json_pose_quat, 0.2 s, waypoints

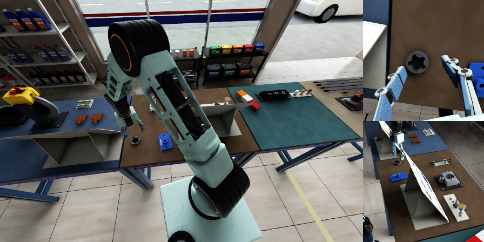R 463 266 79, -1 0 -100, 27 -96 0, 78. Camera -9 113 726, 58 -17 -79, -29 -96 0
{"arm": {"position": [0.463, 0.266, 0.079], "rotation": [0.001, -0.991, -0.136, 0.003], "gripper": 0.078}}

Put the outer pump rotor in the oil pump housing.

{"arm": {"position": [0.452, 0.282, 0.065], "rotation": [-0.001, -0.986, -0.169, 0.006]}}
